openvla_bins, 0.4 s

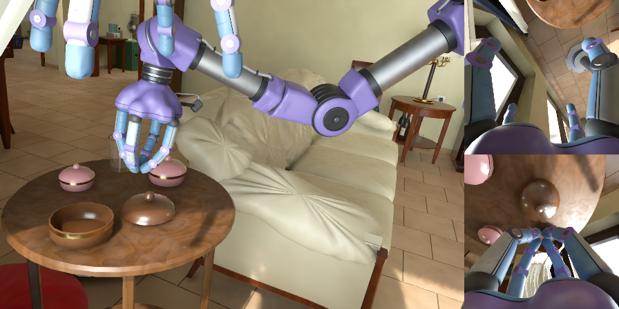R -202 18 791, -25 93 26, -20 21 -96, 10, tips 0 -15 179, 15 0 179, 0 14 179, -15 0 179. L -107 -115 400, -11 93 35, 16 -33 93, 195, tips 0 110 179, 110 0 179, 0 -110 179, -110 0 179. Camera 452, 11 -93 -35

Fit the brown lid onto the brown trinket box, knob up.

135 140 141 128 128 128 85 128 114 128 141 128 128 128 139 127 116 128 127 128 128 128 128 128 128 255 128 128 128 128 128 128 128 128 128 128 128 128
